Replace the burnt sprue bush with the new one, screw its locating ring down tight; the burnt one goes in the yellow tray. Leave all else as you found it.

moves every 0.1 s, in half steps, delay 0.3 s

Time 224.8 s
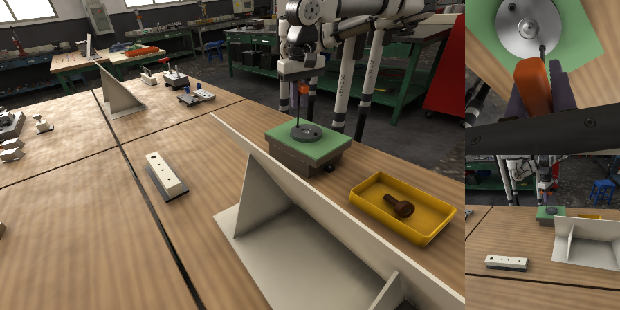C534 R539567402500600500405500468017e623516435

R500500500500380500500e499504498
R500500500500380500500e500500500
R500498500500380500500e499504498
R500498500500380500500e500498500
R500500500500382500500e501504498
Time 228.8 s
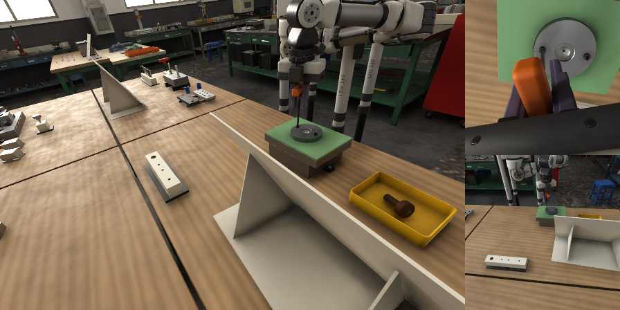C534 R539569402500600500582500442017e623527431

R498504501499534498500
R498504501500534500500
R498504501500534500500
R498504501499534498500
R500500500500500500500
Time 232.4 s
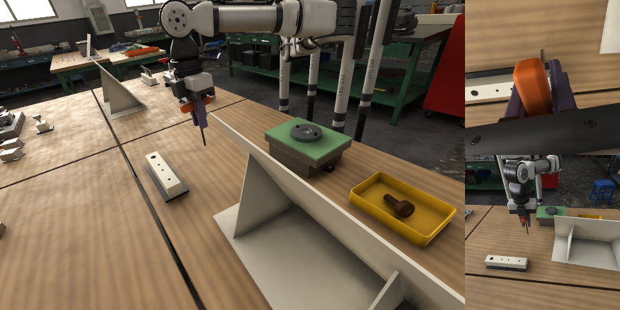C534 R468563377500600500563500422017e554518403

R448534480
R476534491499504502500
R496522493499502502500
hold
R500500500
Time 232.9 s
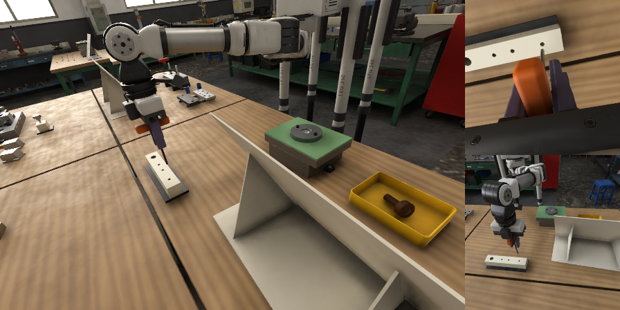C534 R444571369501600501556500417017e525524407

hold
hold
hold
R500516500
R501532502
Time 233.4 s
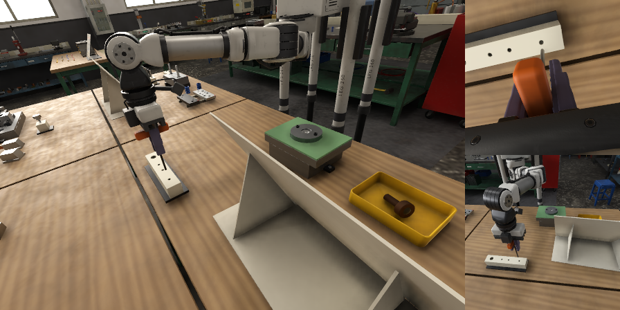C534 R444574369500600500555500417017e525525407

R501538502
R499532502
R499526502
R500524500
R500528500e499504498
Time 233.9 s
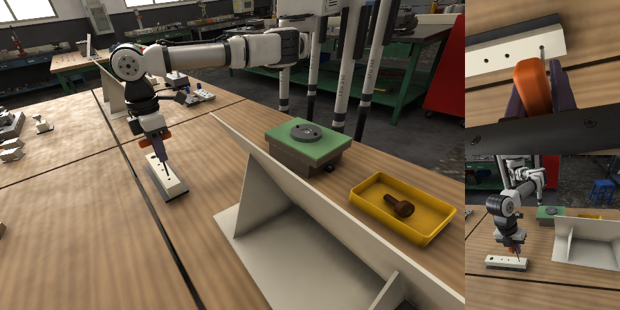C534 R444580369500600500555500417017e526528406

R500532500e499506498
R500532500e503516497
R500532500e503518497
R500520500
hold
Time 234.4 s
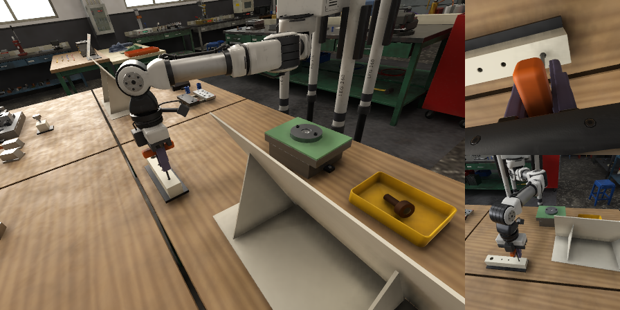C534 R443587369500600500555500417017e527531405

hold
R500500500500500500519
hold
hold
hold
hold
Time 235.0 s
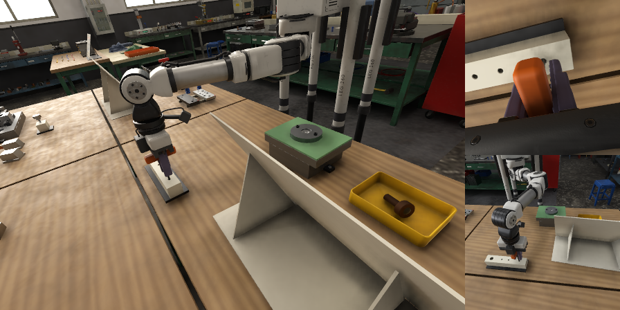C534 R443591369500600500555500417017e527533405

hold
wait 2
R500478500500500500540
R500454500500500500540
R500438500500500500540
R501436502500500500540
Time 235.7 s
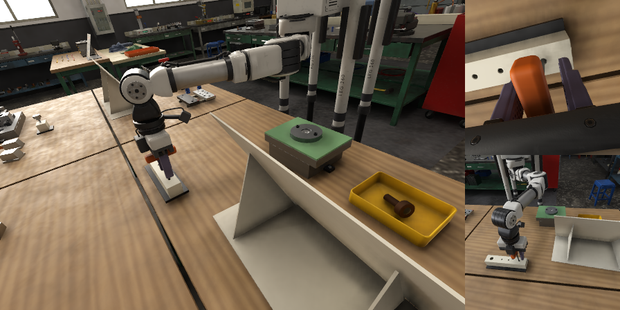C534 R443591369500600500555500417036e527533405

R501440504498500501540
R506446506497500503531e515466502
R518444518490500509500e552458492
R528438529482500516500
R535432539479500521500
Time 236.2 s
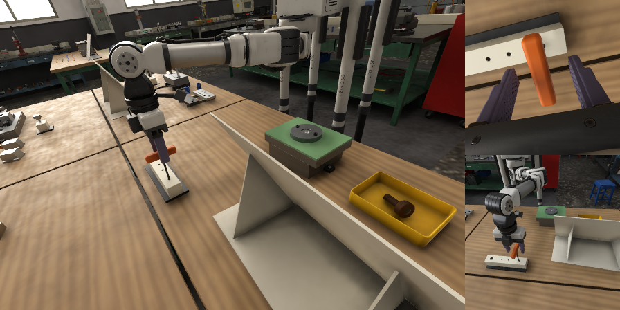C534 R444576369499600499555500417063e527527406

R538432541479500521500
R531442534482500518500e578462503
R522458525487500512500
R510478514494502506500
hold
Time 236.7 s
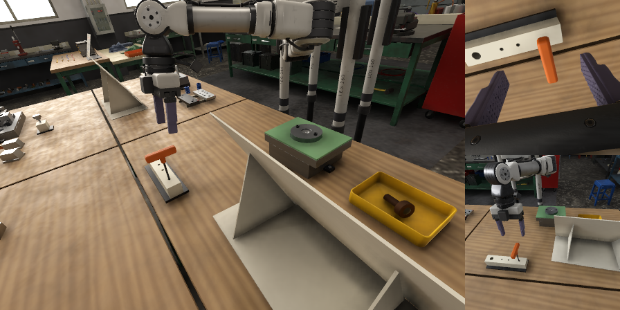C534 R451559377485597483556494417080e548516404

hold
hold
hold
hold
hold
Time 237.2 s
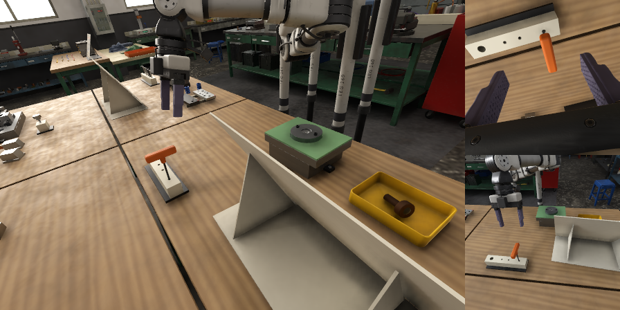C534 R454553380479595477556492417080e555512405

hold
hold
hold
hold
hold
